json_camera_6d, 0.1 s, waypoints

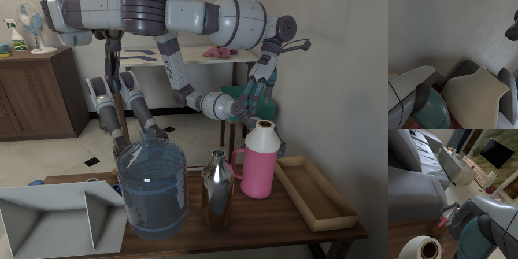R 223 -88 778, 1 87 49, -67 36 -65, 88, tips 21 4 154, 29 112 155, 5 113 155. L 265 75 878, -30 74 -60, -94 -13 30, 112, tips 21 11 152, 29 -122 156, 5 -120 155. Camera 696, -2 -87 -50
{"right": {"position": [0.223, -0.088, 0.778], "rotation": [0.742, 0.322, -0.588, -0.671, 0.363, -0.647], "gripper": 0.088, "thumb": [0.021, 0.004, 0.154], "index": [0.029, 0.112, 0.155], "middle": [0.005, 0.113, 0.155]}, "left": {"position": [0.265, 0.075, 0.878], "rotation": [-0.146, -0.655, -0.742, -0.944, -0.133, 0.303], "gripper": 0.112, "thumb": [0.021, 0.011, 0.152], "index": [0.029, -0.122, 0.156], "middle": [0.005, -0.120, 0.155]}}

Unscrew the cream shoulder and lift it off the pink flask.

{"right": {"position": [0.250, -0.070, 0.783], "rotation": [0.359, 0.450, -0.818, -0.933, 0.200, -0.299], "gripper": 0.088, "thumb": [0.021, 0.003, 0.154], "index": [0.029, 0.112, 0.155], "middle": [0.005, 0.113, 0.155]}, "left": {"position": [0.265, 0.075, 0.878], "rotation": [-0.137, -0.662, -0.737, -0.945, -0.136, 0.298], "gripper": 0.098, "thumb": [0.021, -0.022, 0.156], "index": [0.029, -0.103, 0.158], "middle": [0.005, -0.105, 0.156]}}
